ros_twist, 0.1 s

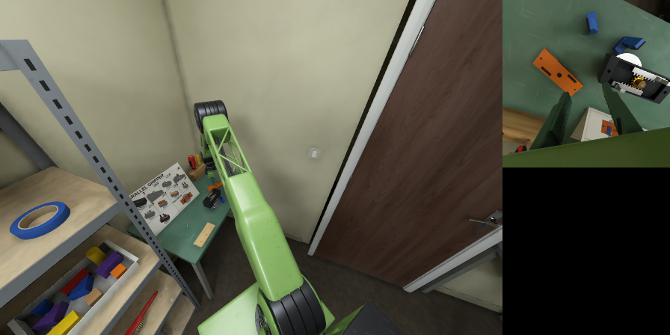R 965 -124 128, 3 -1 -100, -94 34 -3, 53. Base. Camera 12 147 1002, 66 -43 -61, -54 -84 0

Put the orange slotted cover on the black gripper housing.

twist: {linear: {x: 0.153, y: -0.093, z: -0.155}, angular: {x: -0.01, y: 0.08, z: 1.03}}
gripper: {position: 0.063}
cmd_vel: {linear: {x: 0.000, y: 0.000}, angular: {z: 0.00}}
